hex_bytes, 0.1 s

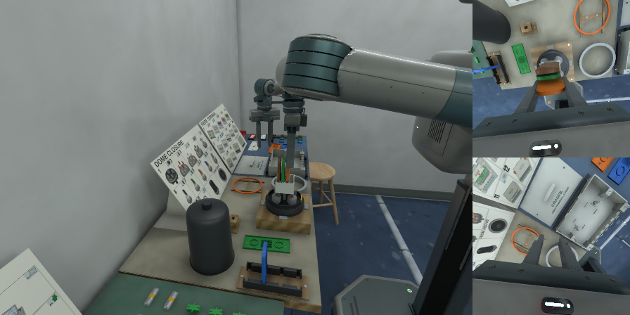R 113 433 1088, 0 100 0, 98 0 19, 39. L 170 372 775, -2 100 -9, 23 9 97, 57. Base. Camera 601, -2 41 91, 100 4 0

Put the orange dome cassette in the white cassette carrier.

800800800800800800B11804810819800800800A5C800800800
